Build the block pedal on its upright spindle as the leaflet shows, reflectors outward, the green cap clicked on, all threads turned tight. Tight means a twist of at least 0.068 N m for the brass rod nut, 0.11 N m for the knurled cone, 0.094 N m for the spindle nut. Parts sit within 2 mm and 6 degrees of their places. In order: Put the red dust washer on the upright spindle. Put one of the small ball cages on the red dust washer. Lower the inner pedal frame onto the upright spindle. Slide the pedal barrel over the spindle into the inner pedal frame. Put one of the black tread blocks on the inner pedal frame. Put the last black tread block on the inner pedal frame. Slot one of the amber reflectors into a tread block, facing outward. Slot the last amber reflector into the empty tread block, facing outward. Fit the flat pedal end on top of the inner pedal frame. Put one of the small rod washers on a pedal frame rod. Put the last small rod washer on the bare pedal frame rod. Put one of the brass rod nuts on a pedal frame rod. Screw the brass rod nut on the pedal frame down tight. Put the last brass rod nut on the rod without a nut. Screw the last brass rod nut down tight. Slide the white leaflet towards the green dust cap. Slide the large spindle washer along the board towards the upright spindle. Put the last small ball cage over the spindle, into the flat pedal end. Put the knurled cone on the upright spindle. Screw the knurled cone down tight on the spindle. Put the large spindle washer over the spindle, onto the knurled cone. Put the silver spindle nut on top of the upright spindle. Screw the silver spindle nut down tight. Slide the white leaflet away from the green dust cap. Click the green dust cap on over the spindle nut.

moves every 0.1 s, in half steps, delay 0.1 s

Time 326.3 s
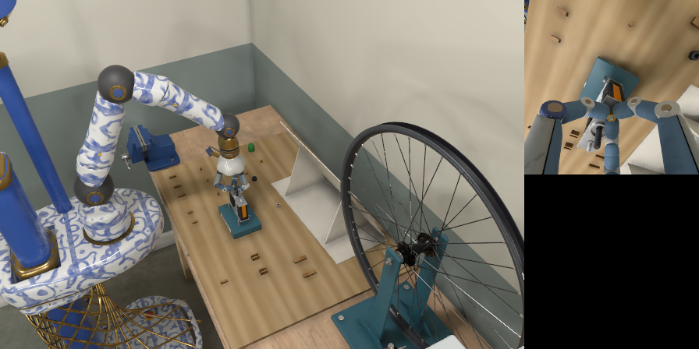C542 R464756520500600500589500545008t500488632i510505632m490506632e400647501

R500500500500398500500t500498500i502501500m498502500
R500500500500394500500
R500500500502394501500m499501500
R500500500502402501500i501500500
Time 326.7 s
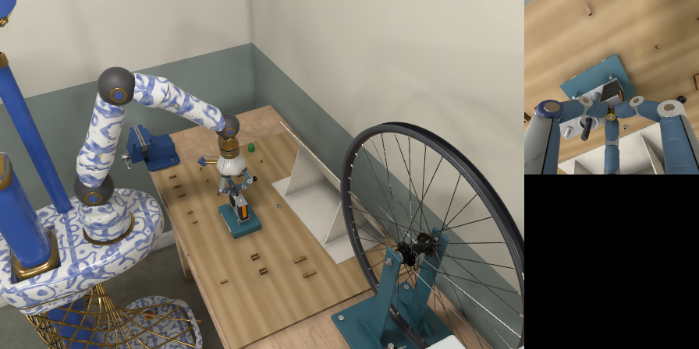C542 R464756520500600500536500593012t500485632i512507632m488508632e401647498

R500500500500436500500
hold
hold
hold
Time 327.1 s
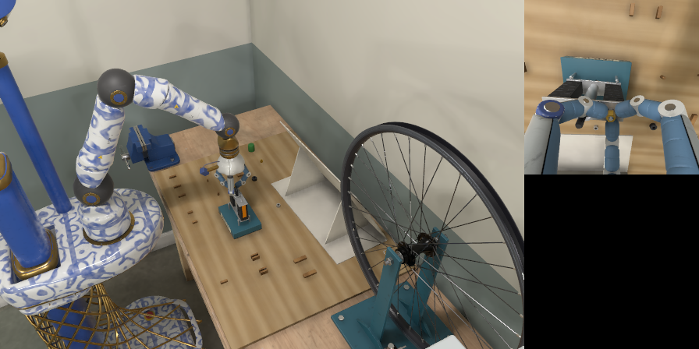C542 R463756520499600500499500600012t500486631i513506632m488508632e401647497

R503502499500504500500t500503502i496499501m503497501
R503502499500506500500
R504502500500508500500t500503502i496498501m503497501
R502502501502514501500t500499501i499500500m501499500
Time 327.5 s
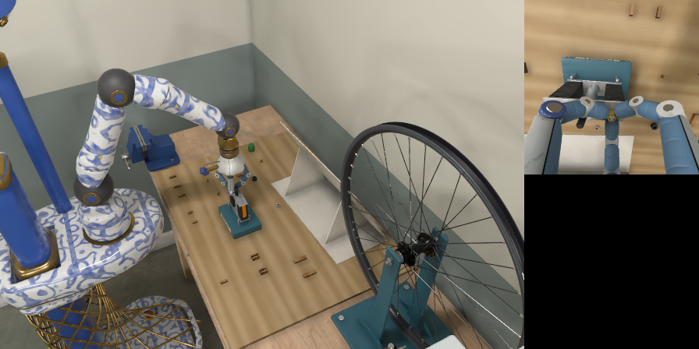C542 R463756520499600500501500600008t500489632i510506633m489507633e401647497

R502504501500546500500t500501499i497498497m503498497
R502504501500584500500t500503497i494497495m505496495
R502502501500602500500t500505496i492496494m506495494
R501500498500606500500i493497496m506496496
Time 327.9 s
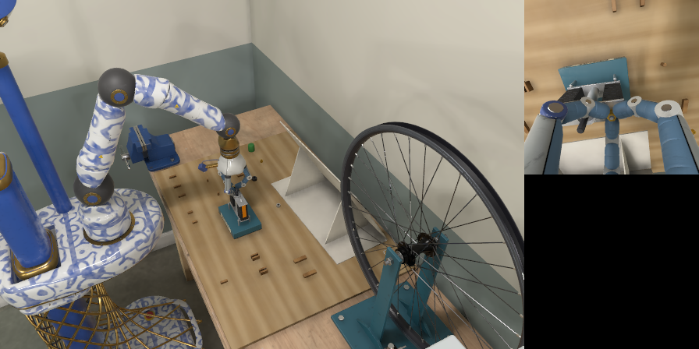C542 R464756520499600500532500595007t500489632i510505632m491506632e401647498

R501500498498604499500
R500500500498596499500m505496496
R500500500500562500500
R500500500500524500500
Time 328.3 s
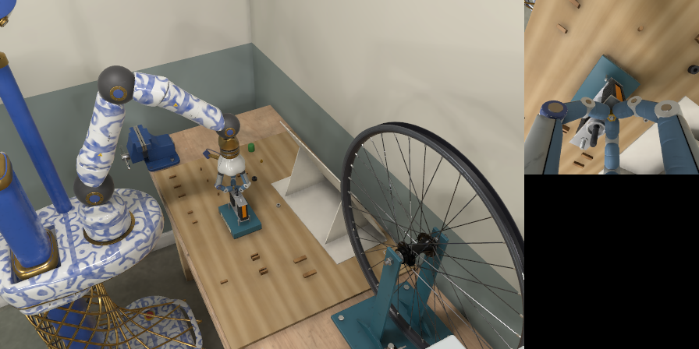C542 R464756520499600500590500543006t500489632i510505632m491506632e400647501

Rt500504497i494498496m504496497
Ri493498495
Rt500503498i494498497
R501502498500496500500t500501499i498499499m501499499
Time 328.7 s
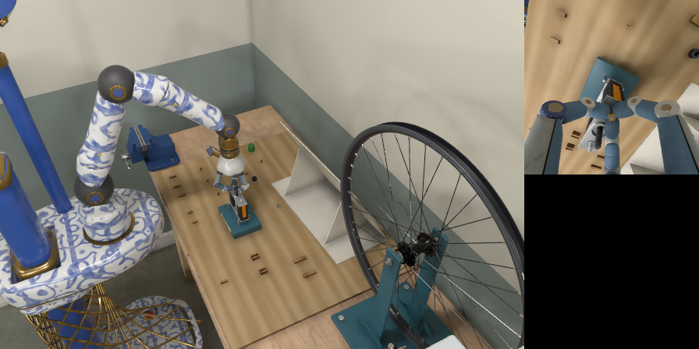C542 R464756520500600500592500538006t500489632i510504632m491506632e400647501

R501502498500488500500t500499500i501500500m499500500
R500502500500454500500t500499500i501501500m499501500
R500500500502416501500t500498500i502501500m498501500
R501500498502398501500t500498500i502501500m498502500
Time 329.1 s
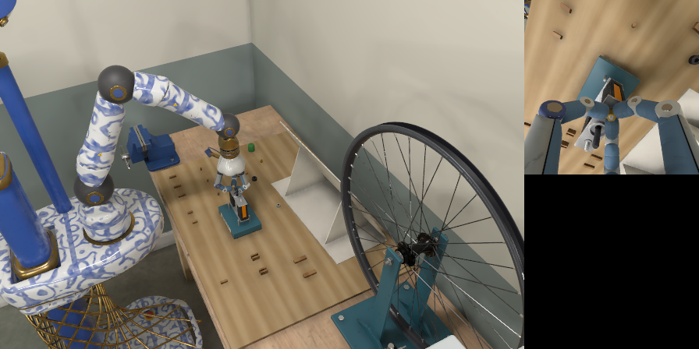C542 R464756520500600500586500551008t500487632i511505632m490506632e400647501

R501500498500394500500i502501500
R500500500500394500500
R500500500502400501500i501500500
R500500500502436501500
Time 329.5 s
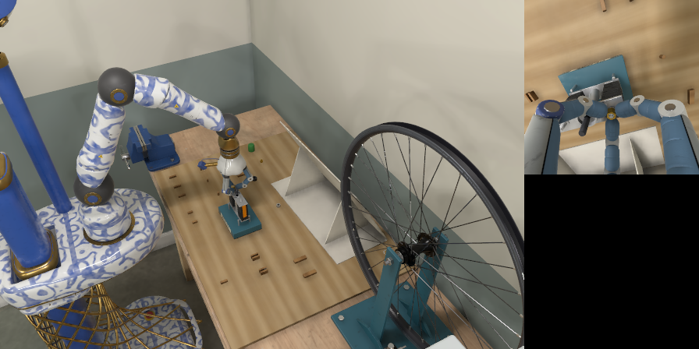C542 R464756520499600500518500598013t500486632i513506632m488508632e401647497

hold
hold
hold
R503504499500504500500t500503502i496499501m503497501
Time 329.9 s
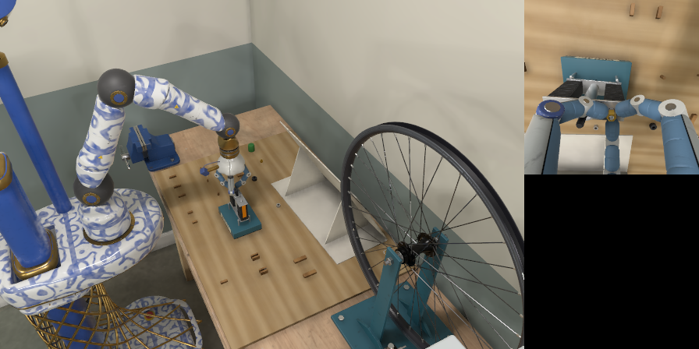C542 R463756520499600500499500600012t500486631i513506632m488508632e401647497

R503504499500506500500
R502502501500508500500t500503502i495499500m503497500
R502504501500514500500t500498501i499500499m501499499
R502504501500548500500t500500499i497498497m503498497
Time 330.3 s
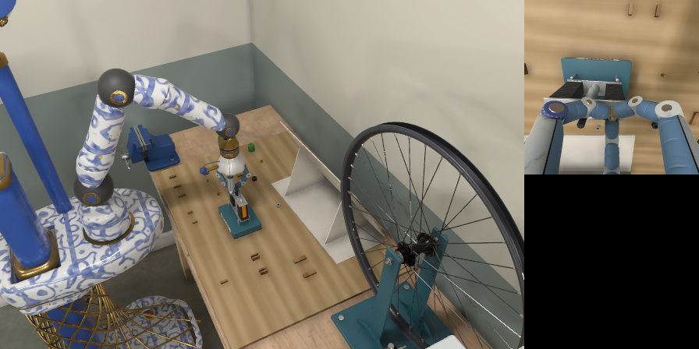C542 R464756520499600500503500600007t500489632i511506633m490506633e401647497

R502504501500584500500t500502498i494497496m506496496
R502502501500602500500t500505497i492497495m506495495
R501500498500604500500m505496496
R501500498498604499500i493498496
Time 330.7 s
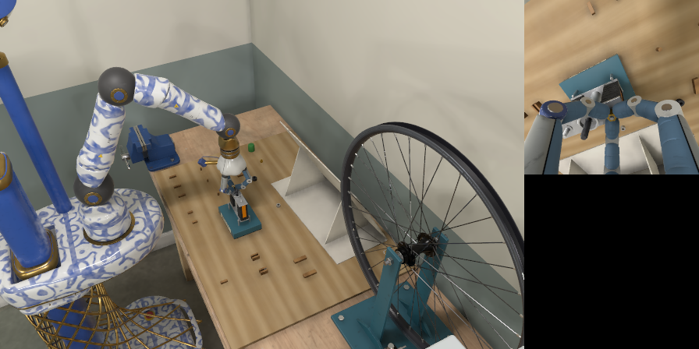C542 R464756520499600500558500582006t500489632i510504632m491506632e401647499

R500500500498598499500
R500500500500562500500
R500500500500524500500m505495496
Rt500504497i494499497m504496497
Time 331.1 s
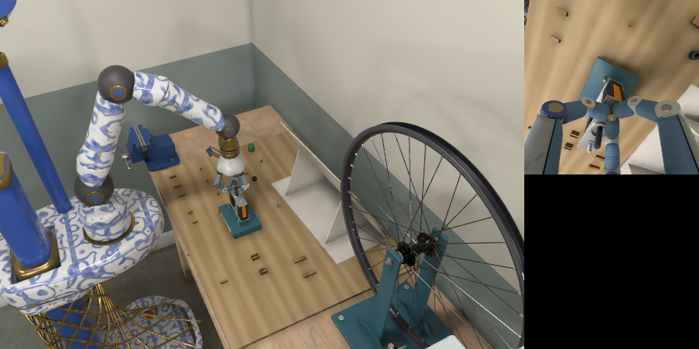C542 R464756520500600500592500538006t500489632i511504632m491506632e400647501

Ri493498496m504495497
Rt500505497
hold
hold
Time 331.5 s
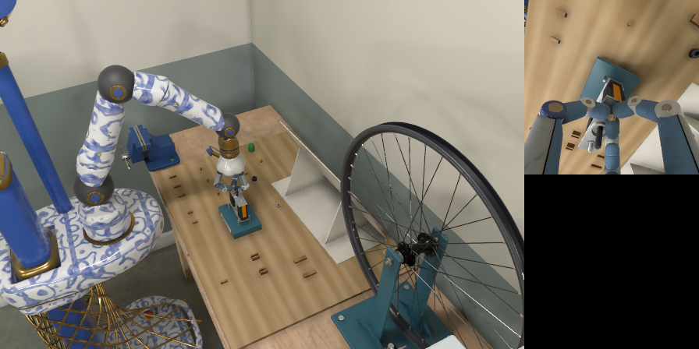C542 R464756520500600500592500538006t500489632i510504632m491506632e400647501

hold
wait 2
R500500500500498500500t500504497i495498497m503496497
R498498499500488500500t500501499i498499499m501498499
R498498499500454500500t500499500i501500500m499500500
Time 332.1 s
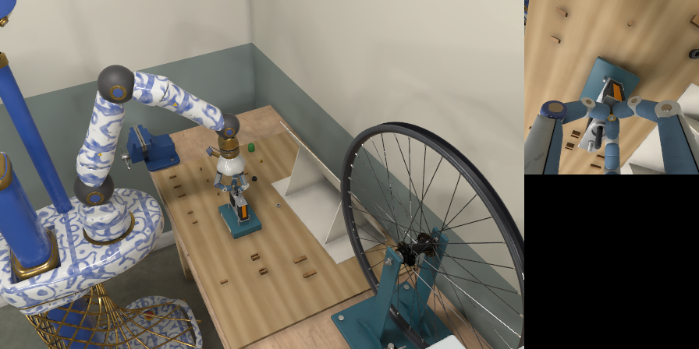C542 R464756520500600500591500542007t500489632i510505632m491506632e400647501

R498498499502418501500t500498500i501501500m499501500
R501500498502398501500t500498500i502501500m499502500
R501500498500394500500t500498500i502501500m499502500
R500500500500394500500
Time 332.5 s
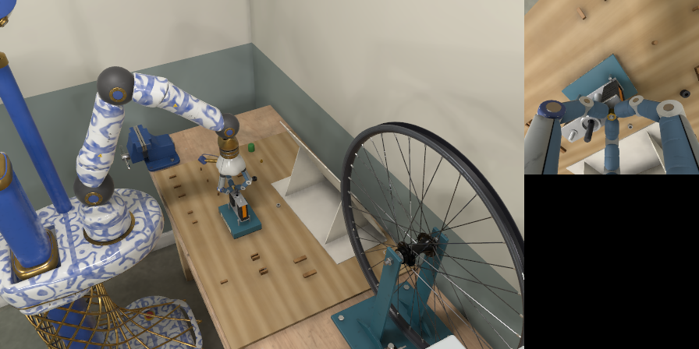C542 R464756520500600500545500589011t500486632i512506633m489508632e400647498

R500500500502400501500
R500500500500436500500i501501500m499500500
Rt500499500m499500500
Ri500501500m499500500
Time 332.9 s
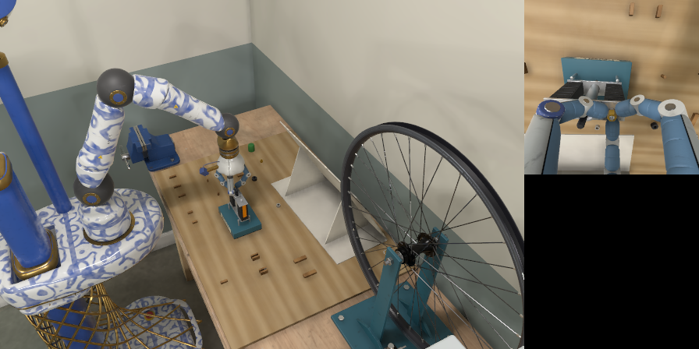C542 R463756520500600500499500600013t500486631i513506633m488508632e401647497

Rt500498501
Rt500501502i497499500m502498500
R500502500502502501500t500503501i495498500m504497500
R502502501502506501500t500504501m504497500
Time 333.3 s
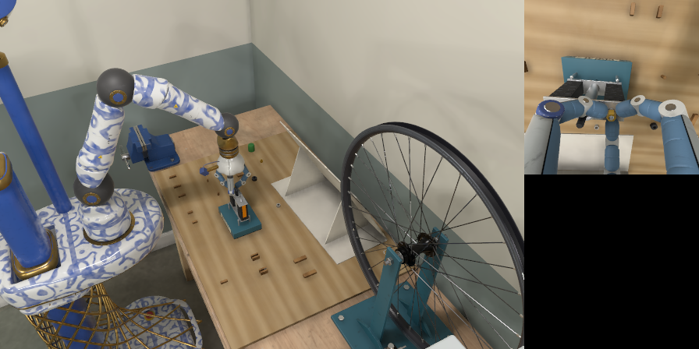C542 R463756520500600500500500600010t500487632i512506633m489507633e401647497

R502502501500508500500t500504501i495498500m500499500
R500502500500514500500t500499500i499499499m501499499
R500502500500546500500t500501499i496498497m504497497
R501502498500582500500t500503497i494496495m508495495
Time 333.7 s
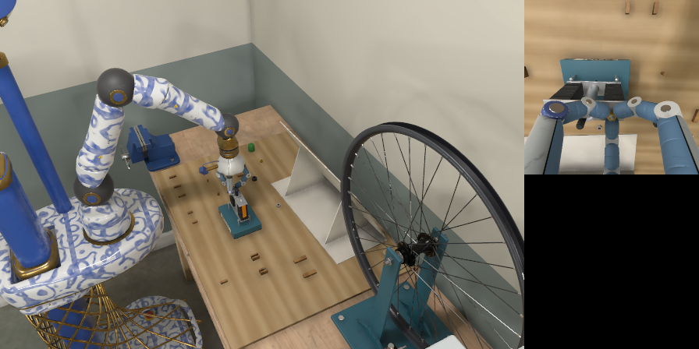C542 R463756520500600500509500600008t500488633i510505633m489507633e401647497

R501500498500600500500t500505497i493497495m507495495
R500500500500604500500
R500500500500604500500
R500500500500596500500
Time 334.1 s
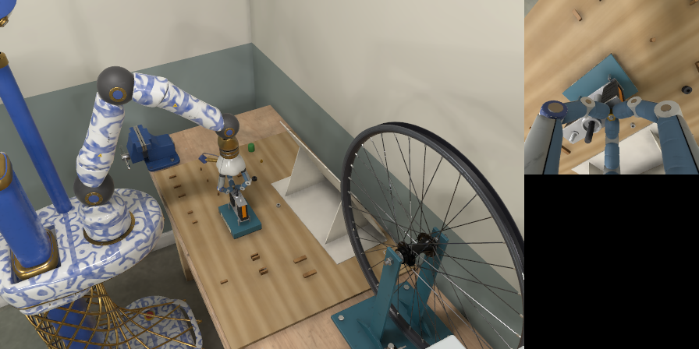C542 R464756520500600500572500569006t500488632i510505632m491506632e400647499

R500500500500562500500
hold
Rt500504497i494498496m505496496
Rt500503497i495498497m504496497
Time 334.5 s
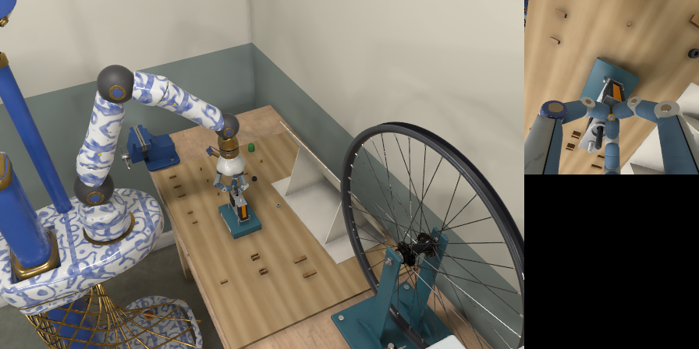C542 R464756520500600500592500538006t500488632i510505632m491506632e400647501

Rt500503498i496499498m503497498
R501500498499498502500t500501499i498499499m501499499
R498500499499488502500t500499500i501500500m499500500
R500500500500452500500i501501500m499501500
